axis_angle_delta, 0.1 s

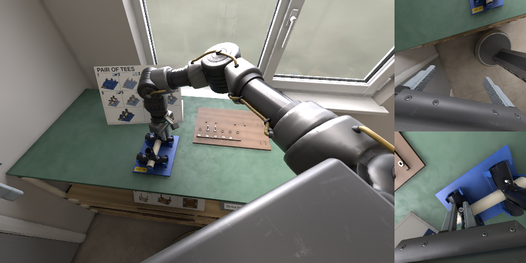R 587 -88 77, 0 0 -100, -61 79 0, 15. L 420 290 333, 0 0 -100, -87 -50 0, 110. Base. Camera 119 -32 656, 57 -27 -77, -43 -90 0

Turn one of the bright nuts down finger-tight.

right position: 0.2 -0.1 0.0; rotation: 0.00 0.00 1.00 29.5; gripper: 2.4
left position: 0.0 0.0 0.0
base: 0.0 0.0 0.0
